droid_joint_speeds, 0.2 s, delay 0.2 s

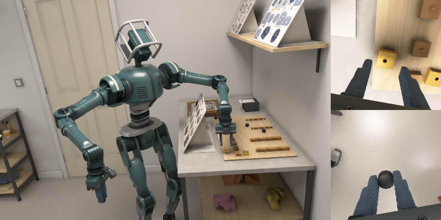R joints 67 73 -82 77 -93 75 -33, 439 -525 91, 0 0 -100, 59 -81 0, 23. L joints 74 41 -94 88 -102 75 -2, 495 217 66, 1 0 -100, 77 64 0, 43. Torso joints 466. Base. Camera 1363 -835 770, -76 57 -33, 62 77 -11

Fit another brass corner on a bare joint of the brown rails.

[0.00, 0.00, 0.00, 0.00, 0.00, 0.00, 0.00, 0.87, -0.12, -0.06, -0.04, -0.13, -0.07, -0.13, -0.03, 0.61, 0.000, 0.000, 0.000, 0.00]
